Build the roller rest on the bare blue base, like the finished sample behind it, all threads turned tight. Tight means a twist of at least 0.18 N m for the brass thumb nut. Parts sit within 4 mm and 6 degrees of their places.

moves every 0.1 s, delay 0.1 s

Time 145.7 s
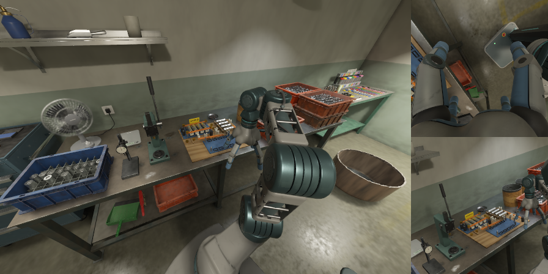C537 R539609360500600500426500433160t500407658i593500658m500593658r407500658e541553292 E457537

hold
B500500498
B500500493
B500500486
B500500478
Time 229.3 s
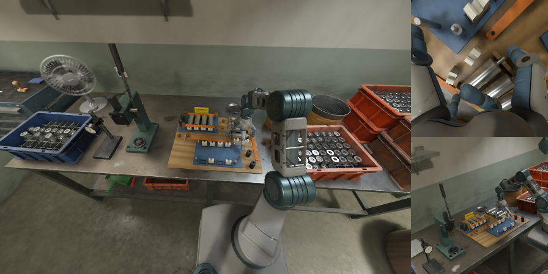C551 R555670394501600500507500600084t500374635i582500658m500476599r417500658e561566334 E504550

Ri480500503r520500503
Ri480500502r520500502
hold
Rr520500502
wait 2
R500486500500498500500
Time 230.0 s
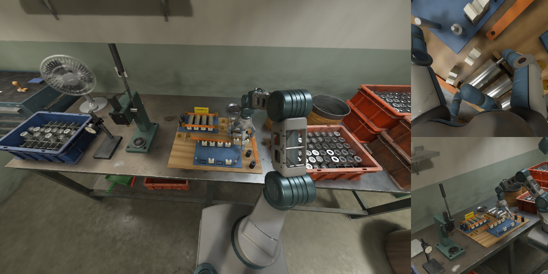C551 R555670394500600500507500600084t500374635i575500660m500476599r425500660e561566334 E504550

R499471498500493500500
R494460491500482500500
R489459483500471500500
R484470476500464500500
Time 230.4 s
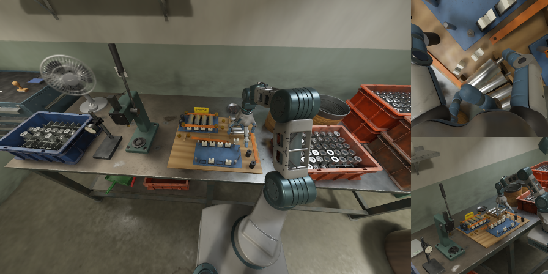C551 R552656391500600500482500598084t500374635i575500660m500476599r425500661e561560326 E504550

R480485470500463500500
R479495468499463500500
R479498468499463500500e501494478
R479499469499463500500
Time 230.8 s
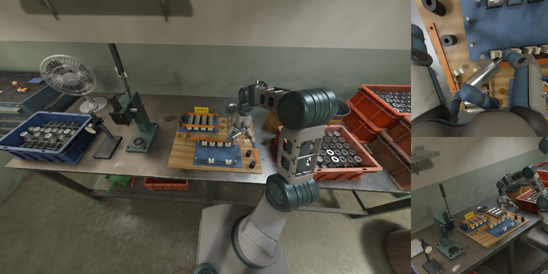C551 R545652379501600500438500579084t500374635i575500660m500476599r425500661e561555318 E504550

R479500468500463500500
R477503466500463500500
R478508465499465500500
R483517473499471500500
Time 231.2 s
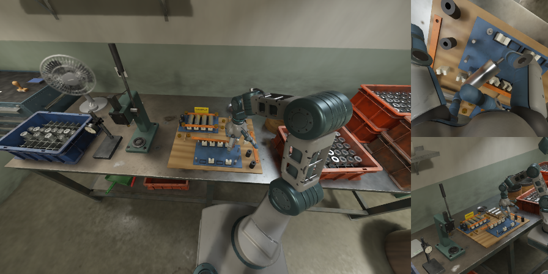C551 R534654364501600501404500529084t500374635i575500660m500476599r425500661e560552307 E504550

R489524484499478500500
R495519493499488501500
R499509497500496501500
R501502499
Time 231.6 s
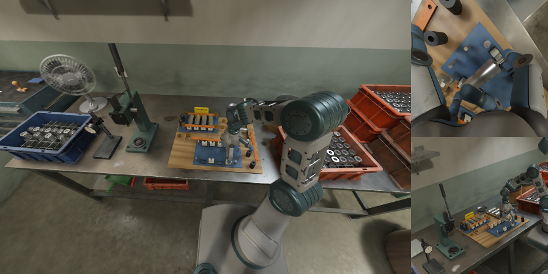C551 R531662359500600500400500508084t500374635i575500660m500476599r425500661e558553308 E504550

hold
hold
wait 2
R500500500
R500501501500501499500
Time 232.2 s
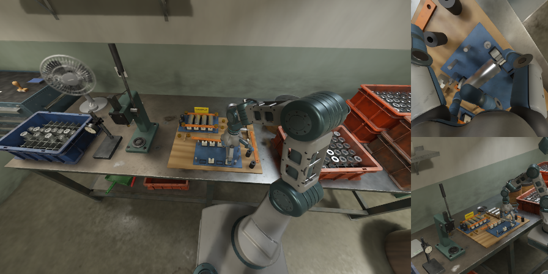C551 R531662359500600500400500508084t500374635i575500660m500476599r425500661e558553308 E504550

R500502500
R500503500
R500504500
R500505500
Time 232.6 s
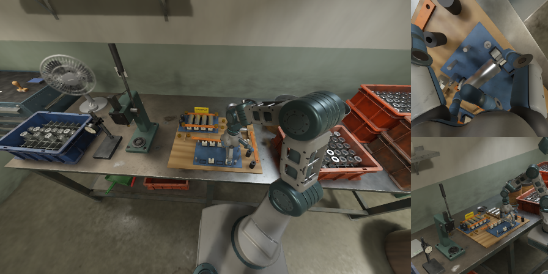C551 R531663359501600500400501509084t500374635i575500660m500476599r425500661e558553309 E504550

R500507500
R500507500
R500504500
hold
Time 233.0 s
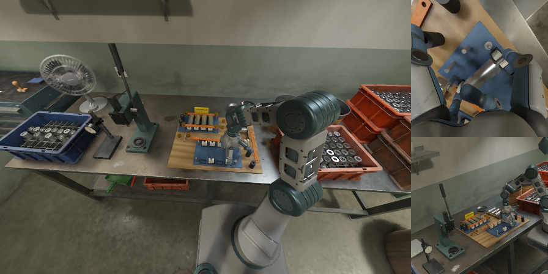C551 R531666359501600500400501509084t500374635i575500660m500476599r425500661e557554310 E504550

hold
Ri505500500r495500500
hold
Ri504500501
Ri505500500r495500500
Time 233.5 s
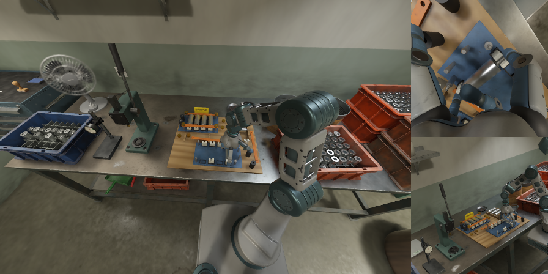C551 R531666359501600500400501509084t500374635i578500660m500476599r423500661e557554311 E504550

R500501500i506500498r494500498
hold
Rr497500498
Rr498500498
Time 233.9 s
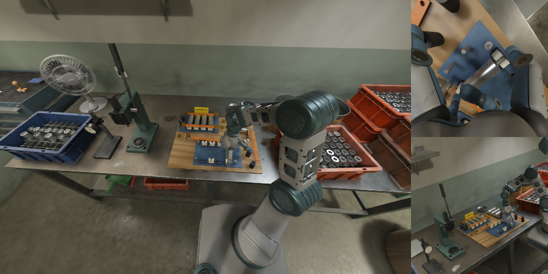C551 R531666359501600500400501509084t500374635i584500659m500476599r416500659e557554311 E504550

Ri500500499
Ri500500499
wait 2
R500491500
R500481500
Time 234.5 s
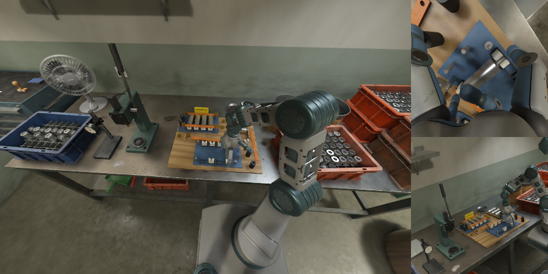C551 R531666359501600500400501509084t500374635i585500658m500476599r415500658e557554311 E504550

R500474499
R500474500
R500483500500500500500
hold
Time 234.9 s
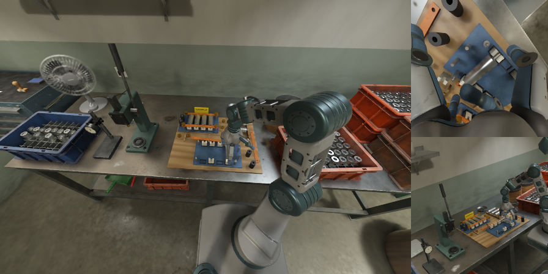C551 R531657359501600501400501509084t500374635i585500658m500476599r415500658e559552306 E504550

hold
hold
Ri493500500r506500500
Ri480500504r520500504
Ri480500504r520500504
